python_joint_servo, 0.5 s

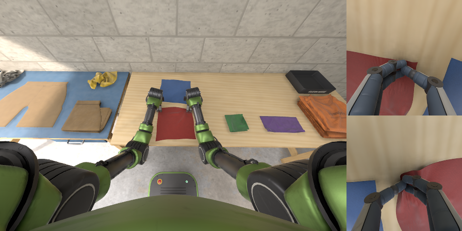R joints -11 22 84 -8 -73 -167, 631 -121 14, -11 0 -99, -99 3 11, 0, tips 0 -4 140, 12 5 143, -12 7 144. L joints -13 22 84 -9 -73 -165, 629 108 14, -11 0 -99, 99 4 -11, 0, tips 0 2 140, 12 -4 143, -12 -4 143. Torso joints 580. Base. Head 0 58. Camera 104 0 771, 53 0 -85, 0 -100 0
right.servo_j([-0.200, 0.377, 1.474, -0.136, -1.273, -2.908])
right.gripper.move(0.000)
right.move_thumb(0.000, -0.004, 0.140)
right.move_index(0.012, 0.005, 0.143)
right.move_middle(-0.012, 0.007, 0.144)
left.servo_j([-0.228, 0.377, 1.473, -0.160, -1.277, -2.873])
left.gripper.move(0.000)
left.move_thumb(0.000, 0.002, 0.140)
left.move_index(0.012, -0.004, 0.143)
left.move_middle(-0.012, -0.004, 0.143)
torso.move(0.580)
base.move(0.000, 0.000, 0.000)
head.move(0.000, 1.011)

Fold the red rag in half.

right.servo_j([-0.199, 0.384, 1.463, -0.132, -1.285, -2.910])
right.move_thumb(0.000, 0.009, 0.133)
right.move_index(0.012, -0.007, 0.138)
right.move_middle(-0.012, -0.005, 0.139)
left.servo_j([-0.223, 0.383, 1.464, -0.146, -1.287, -2.876])
left.move_thumb(0.000, -0.001, 0.139)
left.move_index(0.012, 0.001, 0.142)
left.move_middle(-0.012, 0.001, 0.142)
